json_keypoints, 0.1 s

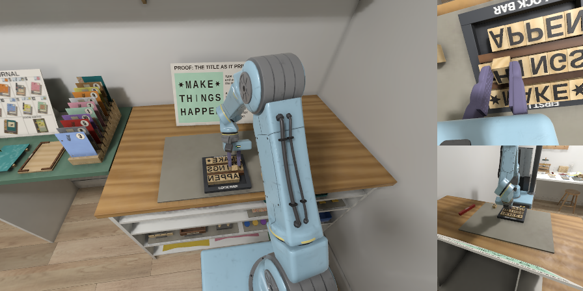R 447 74 62, -55 1 -84, 0 100 0, 23. Camera 20 175 620, 68 -8 -72, -12 -99 0
{"arm": {"points": [512.4, 73.2, 162.6, 446.8, 52.6, 62.0, 447.0, 95.3, 62.2]}}

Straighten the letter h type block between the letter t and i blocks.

{"arm": {"points": [493.1, 73.6, 174.3, 444.2, 64.1, 64.6, 444.3, 84.1, 64.7]}}
